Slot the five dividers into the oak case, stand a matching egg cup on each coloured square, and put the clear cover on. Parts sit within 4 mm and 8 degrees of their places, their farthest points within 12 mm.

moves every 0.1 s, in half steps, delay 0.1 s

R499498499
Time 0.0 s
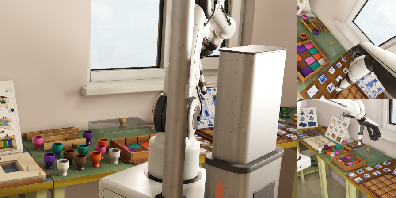C512 R543583715499600500425499566136t521485675i530648677m506649678r482650673l460647646e537495603

B497497500
B490489500
B480478500
B470469500
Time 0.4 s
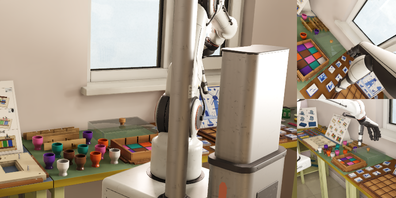C512 R547582716500600500425500566136t521485675i530648677m506649678r482650673l460647646e540495603

B463462500
B459458500
B459457500
B461459500
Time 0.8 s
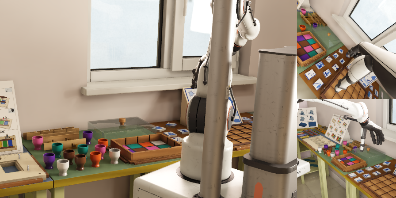C512 R571583718500600500425499566136t521485675i530648677m506649678r482650673l460647646e561495605

B465463500
B472470500
B482481500
B491491500
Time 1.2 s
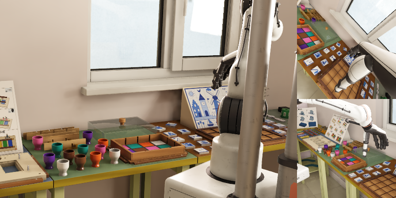C512 R591582720499600500425499566136t521484675i530648677m506649678r482650673l460647646e583495607

hold
hold
hold
hold
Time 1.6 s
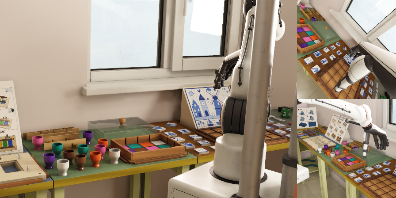C512 R592582720499600500425499566136t521484675i530648677m506649678r482650673l460647646e586495607

hold
hold
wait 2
Ri501500500r500493501l500499500
Ri502500500m501500500r500461498l502479508
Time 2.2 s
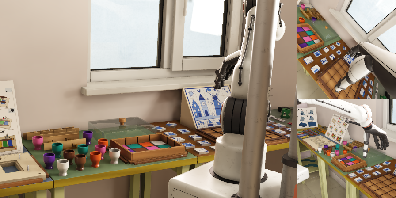C512 R592583720499600500425499566136t521484675i530648677m506649678r482649673l460647646e586495608

Ri503500500m503500500r502417467l507436502
Rr503421431l510414467
Rm502500500r502457428l506437435
Rr501491464l503478442
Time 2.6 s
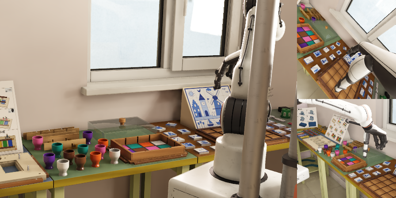C512 R592583720499600500425499566136t521484675i533648677m508649678r484558619l469563630e586495608

Rl501499474
Rr501500497l501500496
R490496498t500504501i501493501m500496500r501501494l500501497
R470490497500502500500t500510501i501487501m500490500
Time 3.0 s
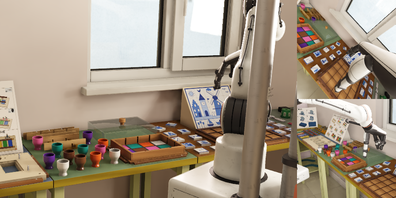C512 R592583720499600500425499566136t521484675i533648677m509649678r486556598l470554588e586495608

R444484495501504501500t500511501i500487500m500488500
R415484493503504500500t500513500i500489500m500488500
R400490494503504500500t500512500i500488500m500488500
R390492495501506501500t500512500i500487500m500488500
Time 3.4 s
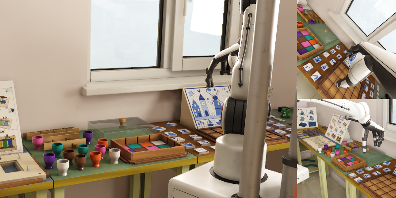C512 R578580719499600501427499568111t522500677i534631678m509634678r486557594l469556585e582493604

R388494494503506503500t500513500i500488500m500488500
R390494492504506502500t500512500i500488500m500488500
R387494492503506503500t500511500i500488500m500488500
R388494494503506503500t500510500i500488500m500488500
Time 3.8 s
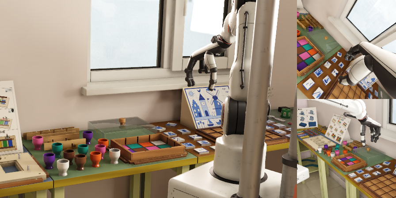C512 R554579719499600502430498572079t522515677i534614678m509618678r486557594l469556585e575490598

R388496494503504503500t500510500i500488500m500488500
R390498492506504503500t500509500i500488500m500488500
R390498492506506503500t500509500i500488500m500488500
R388496494503506503500t500510500i500488500m500488500
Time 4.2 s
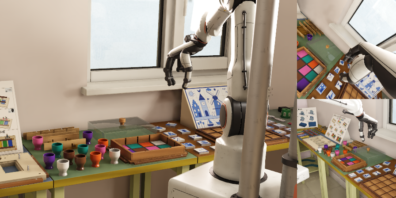C512 R530579718498600504433495574051t522527677i534598678m509602678r486557594l469556585e570489595

R387498495503506503500t500510500i500487500m500488500
R388500494504506504500t500510500i500494500m500488500
R390498492504506504500t500511500i500495500m500495500
R388496494503506503500t500511500m500495500
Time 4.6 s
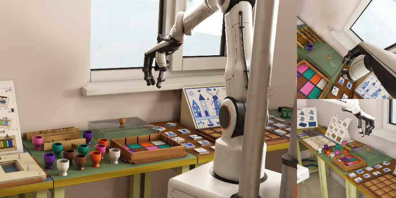C512 R506579717496600505437494577025t522540677i534585678m509587678r486557594l469556585e565490596

R387498495503506503500t500504499i499495499m500496499l501500499
R391498494506506503500t499500500i500499500m500498500
R391498494506506503500t500501500
R390498495t501513497i499496498m500495498r500501498l500500498
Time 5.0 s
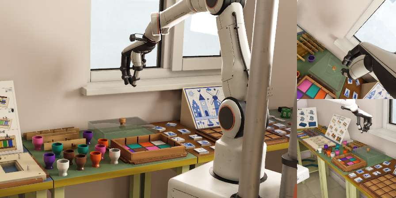C512 R482579716496600507441492580015t521546676i533582678m509583678r486557594l470556584e558492600

R388500494503504503500t500501500i500501500m500499500r499500500l500500501
R391498494504506504500t499500500r500500501l500500501
R391498494504506504500t499496502r500500501
R393498495503506503500m500501500
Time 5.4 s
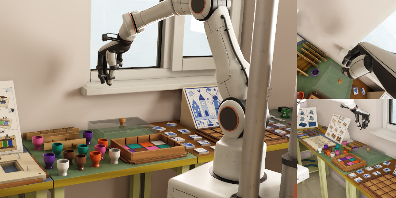C512 R457579715495599509444490582011t521550676i533583678m509582678r486557594l470556585e547497605

R393500495503506503500
R390498495506506503500
R393498495506506503500
R395498495503506503500
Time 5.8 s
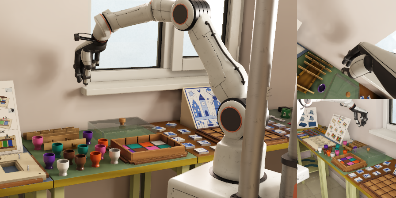C512 R433579714494599510448488584012t521550677i533583678m509583678r486557594l470556585e534505610

R401500495503506503500
R418500496503504503500
R445498496503502503500
R475496499
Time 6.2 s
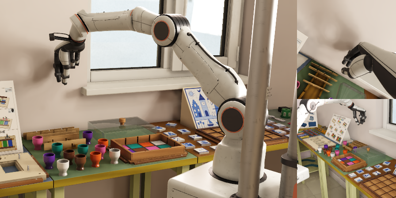C512 R413579713494599511451487586012t521550677i533583678m509583678r486557594l470556585e520518614

hold
hold
R504496502501500501500
hold
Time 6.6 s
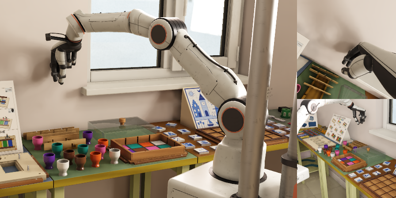C512 R411579713493599512451486586012t521550677i533583678m509583678r486557594l470556585e517521615

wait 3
R504498499
R504496499
R504496499
hold
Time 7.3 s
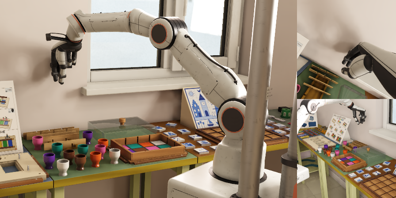C512 R411579713493599512451486586012t521550677i533583678m509583678r486557594l470556585e517521615

hold
hold
R503504500
R503512500e499516501
R501524499e499532501
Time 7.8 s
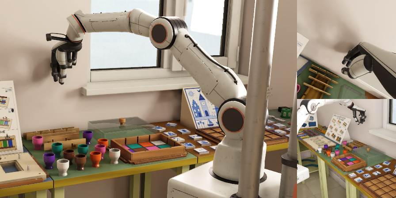C512 R411579713493599512451486586012t521550677i533583678m509583678r486557594l470556585e518521615

R501534499e499542501
R501542499e499544501
R503550500e499542501
R504548499e499542501
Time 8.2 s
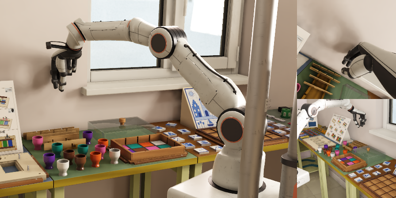C512 R411588713493599512451486586012t521550677i533583678m509583678r486557594l470556585e517528615

R503540500e500542500
R501534499e499542501
R501534499e499542501
R501538499e499544501
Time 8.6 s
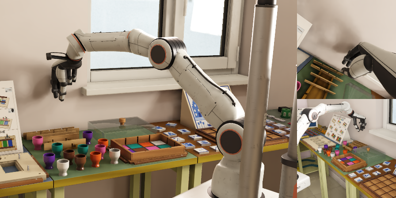C512 R411598713493599512451486586012t521550677i533583678m509583678r486557594l470556585e518537615

R503538500e499544501
R503538500e499544501
R503538500e499542501
R501538499e499542501
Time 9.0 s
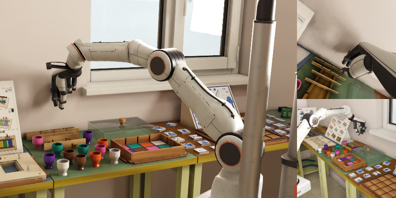C512 R411606713493599512451486586012t521550677i533583678m509583678r486557594l470556585e518546615

R501538499e499542501
R501536499e499542501
R503534500e499542501
R503538500e499542501
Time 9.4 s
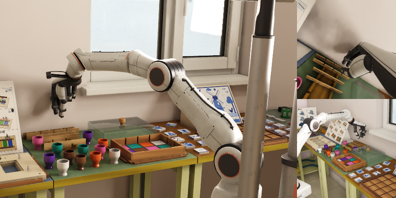C512 R411615713493599512451486586012t521550677i533583678m509583678r486557594l470556585e517555615

R501538499e499542501
R501536499e499542501
R501530499e500542500
R503522500e500540500
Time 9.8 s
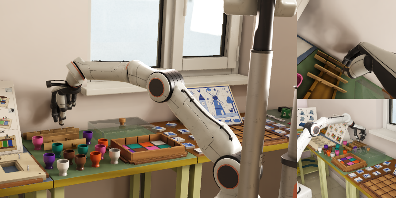C512 R411624713493599512451486586012t521550677i533583678m509583678r486557594l470556585e517563615

R503512500e499526501
hold
R503498497
hold
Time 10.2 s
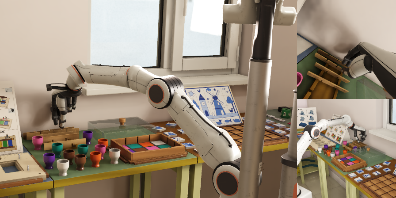C512 R411626713493599512451486586012t521550677i533583678m509583678r486557594l470556585e518568615

R501500499
hold
R500508500
R499522499
R499532499
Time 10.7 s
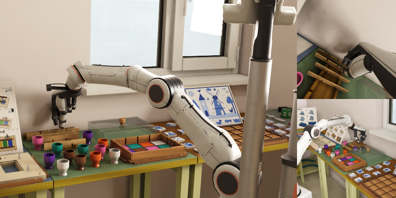C512 R411626713493599512451486586012t521550677i533583678m509583678r486557594l470556585e517568615

R499530499
R501520499
R501516499
R503508500
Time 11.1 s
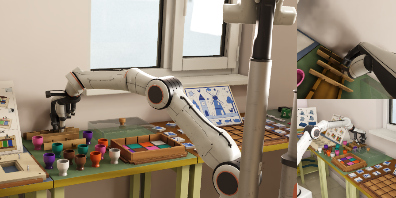C512 R411633713493599512451486586012t521550677i533583678m509583678r486557594l470556585e517569615

hold
hold
hold
Rt500507500i500495500m500496500
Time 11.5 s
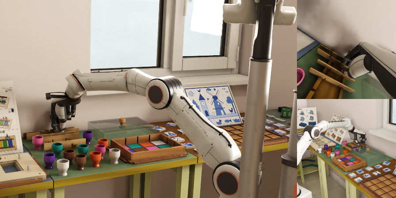C512 R411634713493599512451486586012t521550677i533583678m509583678r486557594l470556585e517569615

hold
Rt500507499i500494499m500495500
Rt500505499i500494499m500495500
Rt500501500i500499500m500499500
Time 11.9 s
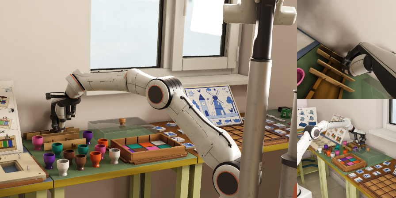C512 R411634713493599512451486586001t521556677i534578678m509578678r486557594l470556585e517569615

Rt501512496i499495498m500496497r500500498l500500498
R501486499t503525490i497490495m499491494r500500496l501500496
R501466499t504534485i496485493m499486492r500500496
R513446496t504532486i496484494r500500496l501501496
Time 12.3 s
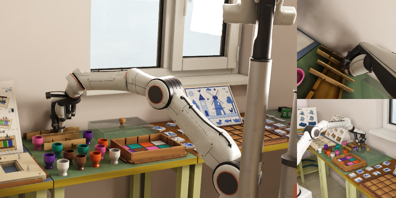C512 R411633713493599512452486586000t521558676i534577678m509578677r486557591l470556582e517569615

R530438491t504530487i497484494r500500496l501501496
R555442483r500500496
R576452474r500501496l500501497
R592464467497500500500r500501496l500501497
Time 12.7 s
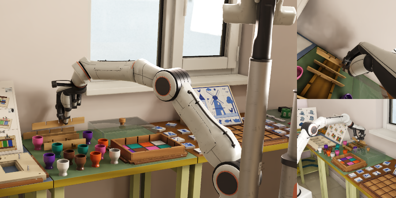C512 R419621710493599513452485586000t521558676i534577678m509578677r486557586l470557578e522561612

R601474465
R604482465r499501497l500501497
R604488465
R602490466497500497500r499502498l500501498
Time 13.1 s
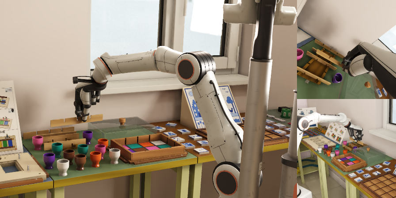C512 R440616703492599512452485586000t521558676i534577678m509578677r486558582l469558574e539546601

R604494465
R605496464
R602498464r500502498
R604500465497500497500
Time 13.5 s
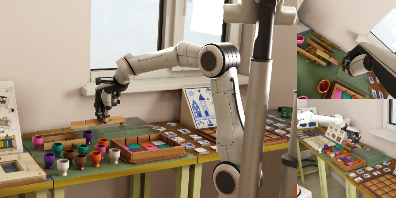C512 R462615695492599512452485586000t521558676i534577678m509578677r486560580l469559573e555537589

R602502466
R604502465
R604504465497500497500
R602506466
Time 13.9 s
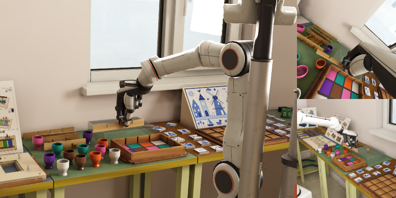C512 R484615688492599512452486586000t521558676i534577678m509578677r486561579l469559572e569534576

R602510466496500496500
R598514468
R591520469
R570526476
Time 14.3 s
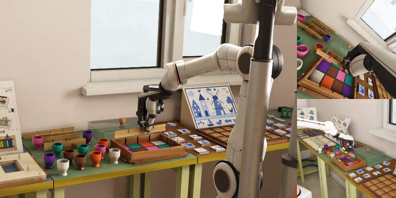C512 R505618680493599511451487586000t521558676i534577678m509578677r486561579l469559572e578534561

R546532485
R520526495
R507512499
hold
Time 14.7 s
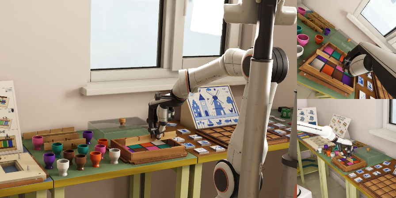C512 R513624677494599511451488586000t521558676i534577678m509578677r486561579l469559572e580535555

hold
R500500500
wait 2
R499500501
R497502500
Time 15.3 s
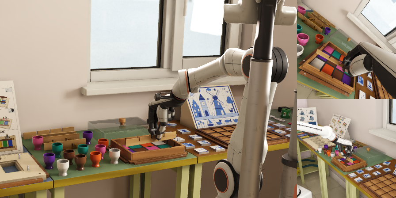C512 R514624677494599510451488587000t521558676i534577678m509578677r486561579l469559572e580535555

hold
hold
hold
R501500501496502501500
R503504506493504501500
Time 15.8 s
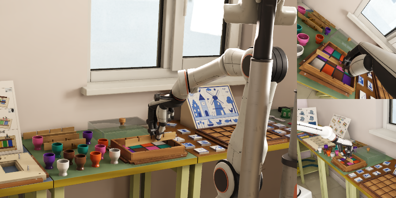C512 R513624677494599510451488587000t521558676i534577678m509578677r486561579l469559572e580535555

R503508506492504500500
R501510504
R500508500
R500506497
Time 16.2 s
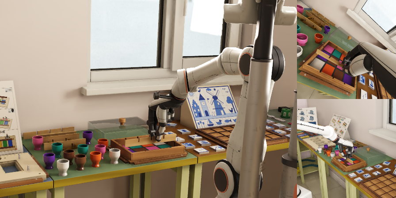C512 R513626678494600505453492588000t521558676i534577678m509578677r486561579l469559572e578534558

hold
R503502500
R504502502t505530487i496484493
R503502503
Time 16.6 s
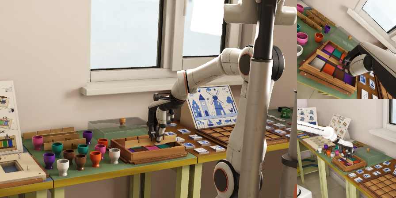C512 R514627678494600506453492588000t521558676i534577678m509578677r486561579l469559572e578534558

R497502503
R496502501
R497502497
R500502497
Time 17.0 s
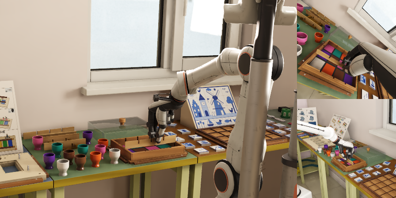C512 R513628678494600505453493588000t521558676i534576678m509577677r486561579l469559572e578534559

R501504499
R503508500
R503510500
R500510500
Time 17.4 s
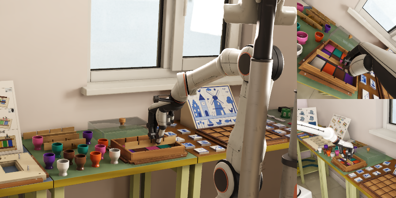C512 R513629678494600506453492588000t521558676i534577678m509578677r486561579l469559572e578534559

R500508500
R500508500
R501510499
R501510499
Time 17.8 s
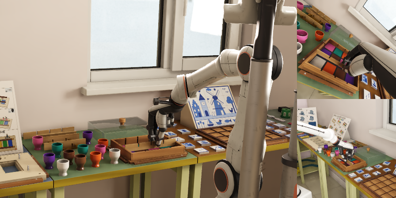C512 R513631678494600506453492588000t521558676i534577678m509578677r486561579l469559572e578534560

R501510499
R500510500
R500508500
R500504500
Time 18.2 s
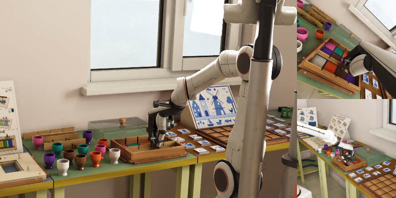C512 R514633678494600506453492588000t522558676i534577678m509578677r486561579l469559572e577534561

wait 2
Rt503519493i497490496m499492496
R500498500t500503499i500498499m500498499
Rt500499500i500501500m500501500
Rt500499500i500501500m500501500
